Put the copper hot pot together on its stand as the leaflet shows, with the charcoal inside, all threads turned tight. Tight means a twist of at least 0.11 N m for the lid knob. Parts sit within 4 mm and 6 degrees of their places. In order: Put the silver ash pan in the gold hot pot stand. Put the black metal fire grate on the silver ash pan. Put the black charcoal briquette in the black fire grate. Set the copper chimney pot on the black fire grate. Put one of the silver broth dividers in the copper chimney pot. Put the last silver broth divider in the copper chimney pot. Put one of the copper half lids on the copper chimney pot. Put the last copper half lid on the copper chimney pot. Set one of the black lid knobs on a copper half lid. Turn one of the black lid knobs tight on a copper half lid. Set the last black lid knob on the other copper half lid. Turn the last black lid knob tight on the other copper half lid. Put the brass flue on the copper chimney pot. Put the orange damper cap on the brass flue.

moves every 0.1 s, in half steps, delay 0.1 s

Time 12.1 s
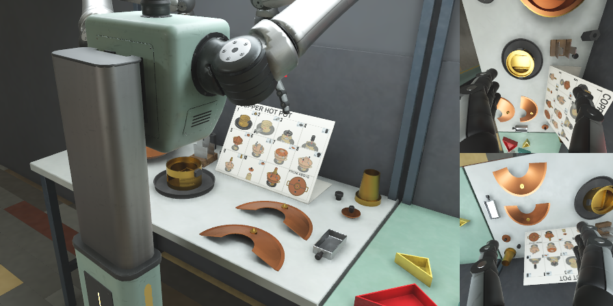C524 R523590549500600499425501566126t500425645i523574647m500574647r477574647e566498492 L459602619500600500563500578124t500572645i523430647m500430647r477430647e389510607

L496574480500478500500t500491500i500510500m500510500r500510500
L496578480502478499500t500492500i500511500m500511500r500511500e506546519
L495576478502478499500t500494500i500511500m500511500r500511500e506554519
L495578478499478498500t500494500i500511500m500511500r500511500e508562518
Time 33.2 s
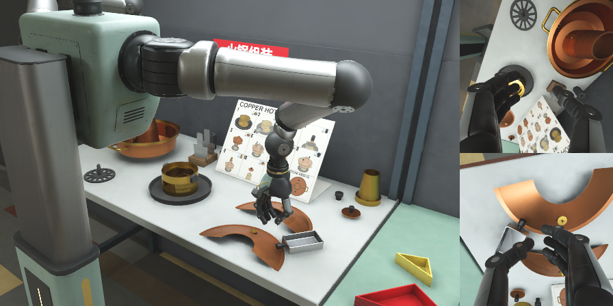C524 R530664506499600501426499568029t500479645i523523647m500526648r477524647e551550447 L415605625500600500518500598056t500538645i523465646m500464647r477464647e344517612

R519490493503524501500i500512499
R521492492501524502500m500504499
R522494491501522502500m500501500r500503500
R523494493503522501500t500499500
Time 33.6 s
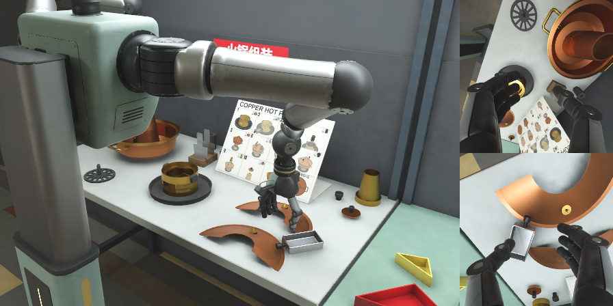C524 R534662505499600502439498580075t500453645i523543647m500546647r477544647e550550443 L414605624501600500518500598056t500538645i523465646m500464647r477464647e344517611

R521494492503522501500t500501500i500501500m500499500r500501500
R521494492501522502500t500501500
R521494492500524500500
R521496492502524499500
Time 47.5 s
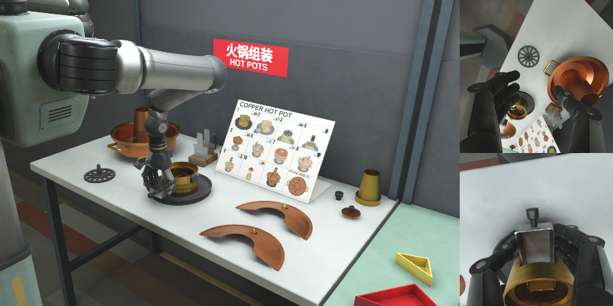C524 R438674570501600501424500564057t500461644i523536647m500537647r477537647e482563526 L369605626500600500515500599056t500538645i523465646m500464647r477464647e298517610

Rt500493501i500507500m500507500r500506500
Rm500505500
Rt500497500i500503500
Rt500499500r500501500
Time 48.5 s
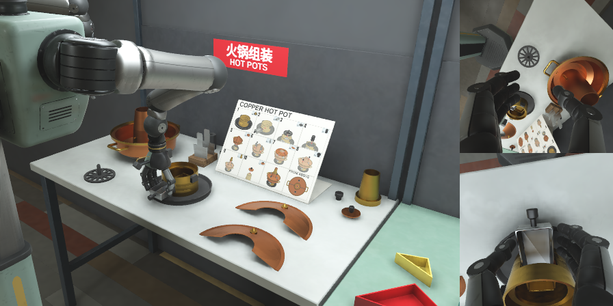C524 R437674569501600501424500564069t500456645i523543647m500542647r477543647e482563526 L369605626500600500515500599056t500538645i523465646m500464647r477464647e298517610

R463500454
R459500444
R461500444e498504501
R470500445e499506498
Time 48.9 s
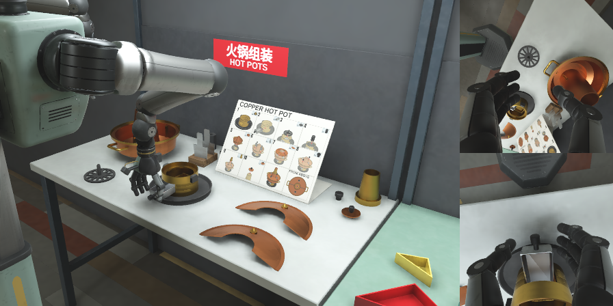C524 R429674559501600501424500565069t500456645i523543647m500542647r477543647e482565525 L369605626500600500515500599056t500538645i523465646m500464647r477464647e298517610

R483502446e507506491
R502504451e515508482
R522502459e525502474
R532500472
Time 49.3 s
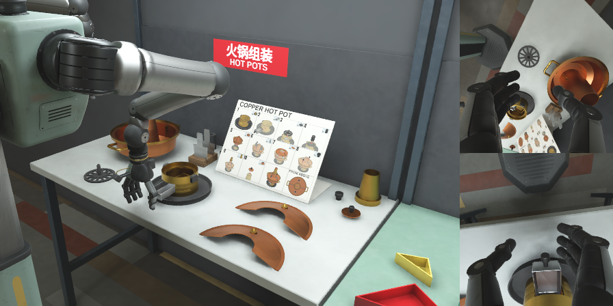C524 R427675548501600501424500565069t500456645i523543647m500542647r477543647e484567523 L369605626501600500515500599056t500538645i523465646m500464647r477464647e298517610

R533498493
R531498510
R527498522
R524496527
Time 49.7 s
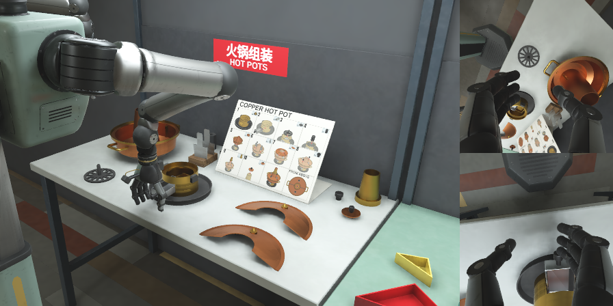C524 R434675548501600501423500564069t500456645i523543647m500542647r477543647e489565518 L369605626500600500515500599056t500538645i523465646m500464647r477464647e298517610

R527496529
R523498524
R517498517
R513496512
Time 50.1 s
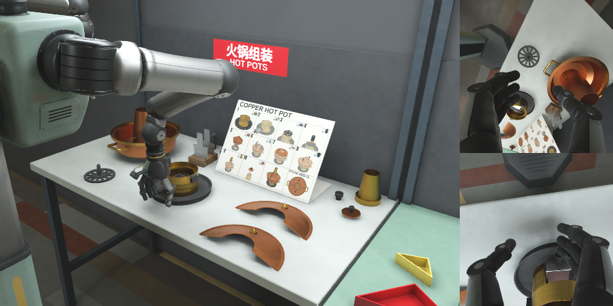C524 R439675554501600501424500564069t500456645i523543647m500542647r477543647e489564518 L369605626500600500515500599056t500538645i523465646m500464647r477464647e298517610

R510496511
R509498507
hold
hold
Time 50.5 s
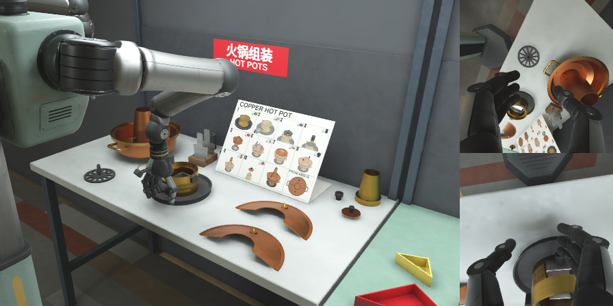C524 R441674557501600501424500564069t500456645i523543647m500542647r477543647e489563518 L369605626500600500515500599056t500538645i523465646m500464647r477464647e298517610

hold
R491496486e497498503
R481492477e499496503
R480472473e503486501
R483450476e506474500
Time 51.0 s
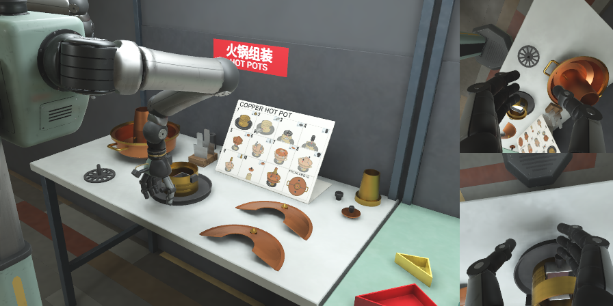C524 R439673555501600501424500565069t500456645i523543647m500542647r477543647e489563518 L369605626500600500515500599056t500538645i523465646m500464647r477464647e298517610

R490448482e506470500
R494462489
R498480494
hold
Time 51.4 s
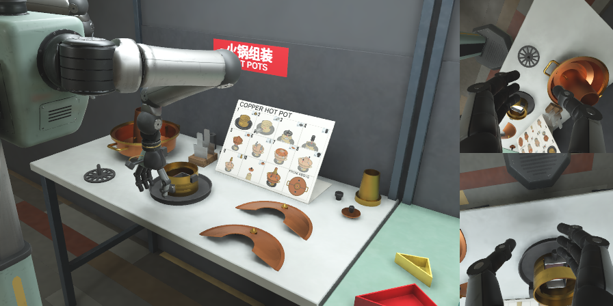C524 R436664551501600501424500565069t500456645i523543647m500542647r477543647e491557518 L369605626501600500515500599056t500538645i523465646m500464647r477464647e298517610

R499498498
hold
hold
hold
Lt500502501i500496501m500498501r500496500
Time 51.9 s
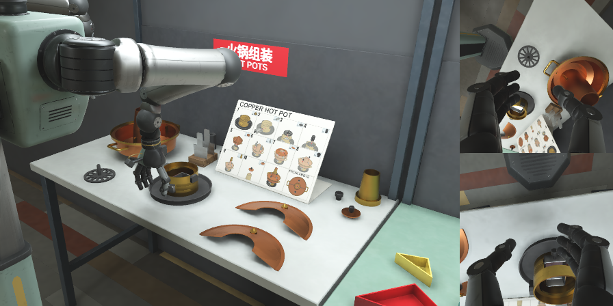C524 R436663551501600501424500565069t500456645i523543647m500542647r477543647e491557518 L369605626500600500515500599056t500538645i523465646m500464647r477464647e298517610

Lt500511503i500482502m500489503r500484501
Lt500522503i500461499m500476502r500455496
Lt500531500i500447488m500470500r500451491
Lt500528497i500458485m500473497r500453482
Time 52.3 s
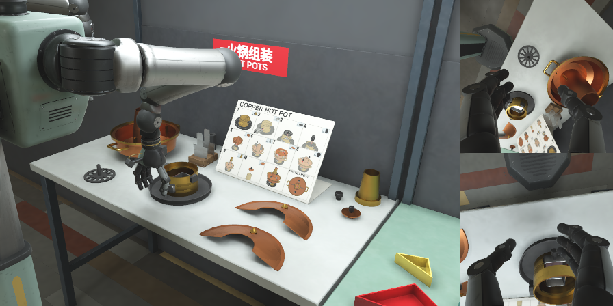C524 R436663551501600501424500565069t500456645i523543647m500542647r477543647e491557518 L369605626500600500515500599086t500551648i523437648m500447650r477435648e298517610

Lt500520497i500471484m500484497r500476487
Lt500510498i500485490r500488492
Li500492494r500493494
Lt500502499r500495496
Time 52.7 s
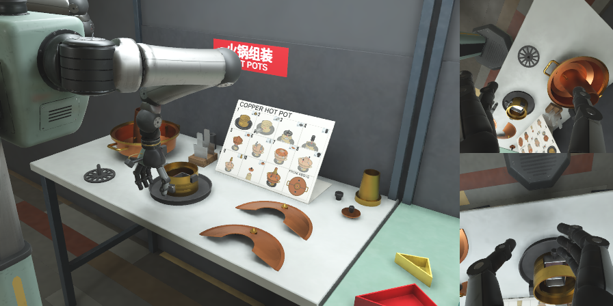C524 R436663551501600501424500565069t500456645i523543647m500542647r477543647e491557518 L369605626500600500515500599126t500574646i523399630m500427647r477401633e298517610

R507494495 L501504496t500498499m500503500
R518484490 L502516493500498500500t500494500m500507500
R533468484 L501526491t500491500m500510500
R550454478 L502532489500496500500t500490500m500510500
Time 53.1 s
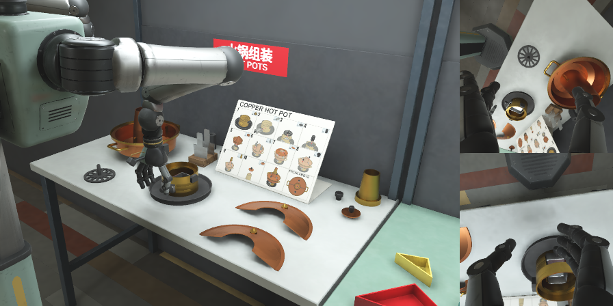C524 R439661550501600501424500564069t500456645i523543647m500542647r477543647e492555516 L369608625501600500515500599121t500571645i523400632m500432647r477397629e299518611

R564444476 L502534487t500490500m500510500
R569440472 L502534487500496500500t500492499m500510499
R569440472 L500532489t500494499m500511499
R569438472e529450433 L500534489502498499500t500494499m500511500
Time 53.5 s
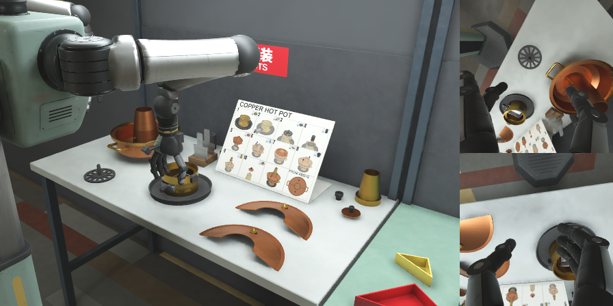C524 R453648545501600501424500565069t500456645i523543647m500542647r477543647e501547503 L369616623500600499511501599097t500560645i523400632m500445646r477397629e299521612

R567438474 L501534491502496499500t500493500m500511501
R569438474 L501534491500496500500t500492500m500511501
R570438471e514444430 L500534489500496500500t500492500m500512500
R569438472e505442437 L502534489t500491500m500511500
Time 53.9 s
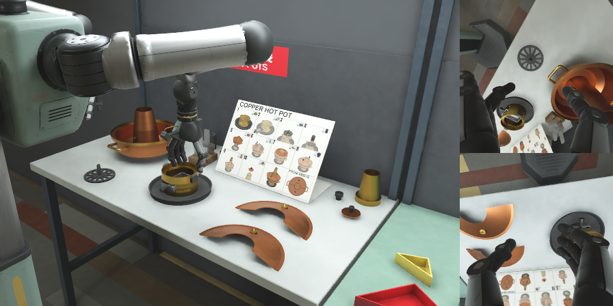C524 R468635539501600501424500565069t500456645i523543647m500542647r477543647e508537487 L369624622500600500509500600077t500553645i523400632m500458647r477397629e301524614

R569438474e505460435 L500534489500496500500t500491500m500511500
R569438472498500501500e499456437 L501536491500496500500t500491500m500511500
R569438472e495458443 L501534491502496499500t500491500m500512500
R569436474e495468444 L500536489t500491500m500506500e509524507
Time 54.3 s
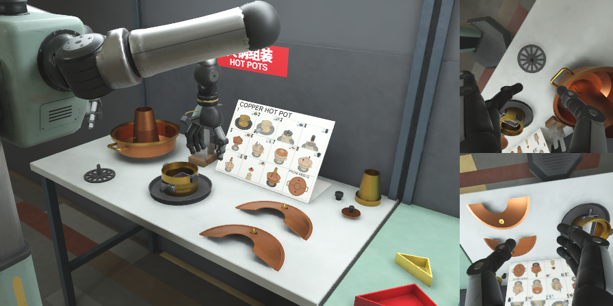C524 R483621534500600501424499564069t500456645i523543647m500542647r477543647e509525471 L370632620500600500506500600054t500543645i523400632m500471647r477397629e303527615

R567438472e492466452 L501534491500498500500t500490500m500505500e509528507
R567440472e490468459 L499536492500496500500t500489500e508530506
R556450478 L501534491500496500500t500488500e505532507
R539464484 L499534490500496500500t500497499m500505498e508532506
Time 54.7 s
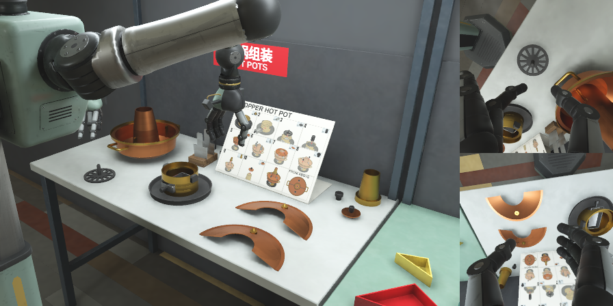C524 R498608528500600501424499565069t500456645i523543647m500542647r477543647e507518458 L370640618500600500504500600037t500532645i523400632m500477647r477397629e305533617

R520480491 L499534492t500490497i500500499m500517494r500503503
R509490495 L501536491499496498500t500497500i500497497m500499500r500501500
L501536491t500496501m500495502r500500499
L499536492502496499500i500497498r500498498
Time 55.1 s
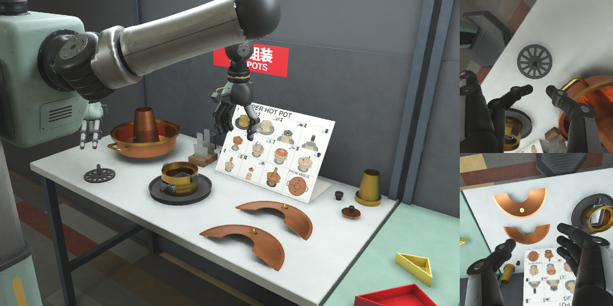C524 R502604526500600501424500565069t500456645i523543647m500542647r477543647e506517455 L371648616500600500501500600023t500525644i523402633m500484645r477399631e306539618

L499534492
L499536492500498500500t500499500i500496496
L502532493500498500500i500497497
Re500500506 L500530494500498500500i500498498e507526502
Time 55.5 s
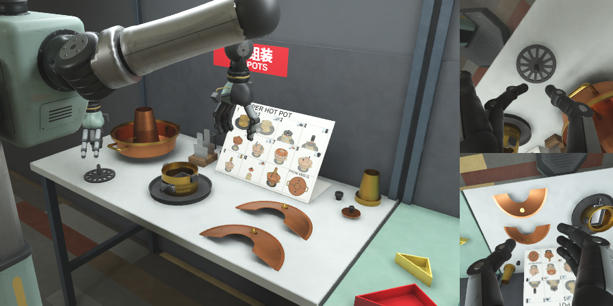C524 R502604526500600500424500565069t500456645i523543647m500542647r477543647e506517455 L371656615500600500499500600028t500524645i523399630m500479647r477397629e308543618

L499520496e500524500
L497508497e502512499
R497498499 Le500504500
hold
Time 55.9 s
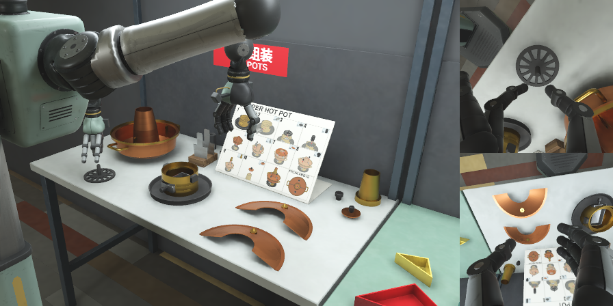C524 R502604527500600500424500565069t500456645i523543647m500542647r477543647e506517455 L371660614500600500498500600028t500524645i523398629m500478647r477397629e309547619

hold
hold
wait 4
R496498499
hold
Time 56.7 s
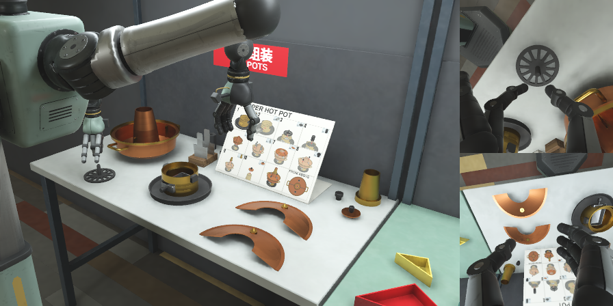C524 R502604527500600500424500565069t500456645i523543647m500542647r477543647e506517455 L371660614500600500498500600028t500524645i523398629m500478647r477397629e309547618

hold
hold
L496510499
L494524500
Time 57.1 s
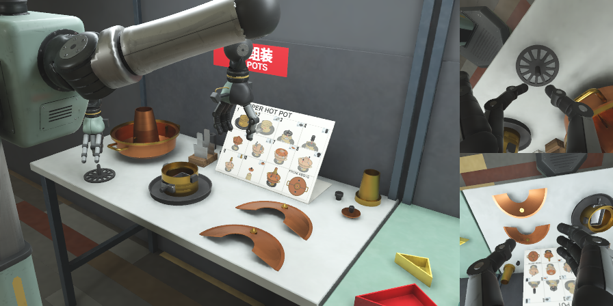C524 R502604527500600500424500565069t500456645i523543647m500542647r477543647e506517455 L371660614500600500498500600028t500524645i523398629m500478647r477397629e309547618

L492534501
L489540500
L493542498
L496540499500498500500
